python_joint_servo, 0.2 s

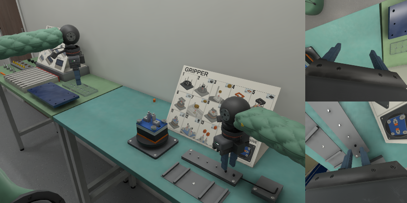R joints 79 60 -85 118 -97 88 5, 673 -286 905, 0 0 -100, 80 -60 0, 24. L joints 104 63 -99 98 97 -93 -11, 785 459 1064, 0 0 -100, 71 71 0, 88. Torso joints 637. Camera 6 -388 1487, 77 44 -46, 47 -88 -5
right.servo_j([1.387, 1.045, -1.485, 2.063, -1.690, 1.543, 0.086])
right.gripper.move(0.024)
left.servo_j([1.814, 1.101, -1.720, 1.704, 1.684, -1.616, -0.187])
left.gripper.move(0.088)
torso.move(0.637)

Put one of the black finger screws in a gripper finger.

right.servo_j([1.373, 1.045, -1.490, 2.060, -1.704, 1.531, 0.086])
